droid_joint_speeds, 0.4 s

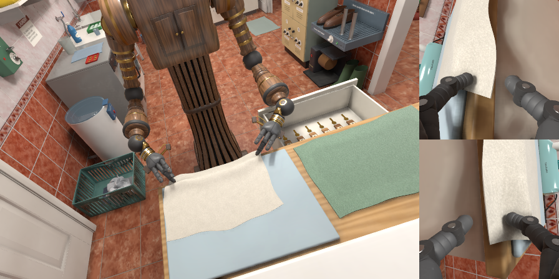R joints -6 14 94 65 -39 -43, 585 -211 182, 76 50 -42, 48 0 88, 38, tips 0 -29 145, 23 102 130, 0 27 146, -23 103 129. L joints 3 12 81 84 -55 -61, 586 150 181, 56 -76 -31, -48 0 -87, 36, tips 0 28 145, 23 -103 129, 0 -26 146, -23 -103 129. Torso joints 825. Camera 1169 -10 934, -70 -1 -71, 22 95 -23

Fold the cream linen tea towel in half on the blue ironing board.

[0.00, 0.00, 0.02, 0.01, 0.02, -0.02, 0.79, 0.000, 0.016, -0.001, 0.000, 0.000, 0.000, 0.000, -0.010, 0.000, 0.000, 0.000, -0.003, 0.01, 0.01, 0.02, 0.01, 0.00, -0.01, 0.79, 0.000, -0.007, 0.002, 0.000, -0.002, -0.003, 0.000, 0.006, 0.001, 0.000, -0.002, -0.003, 0.000]
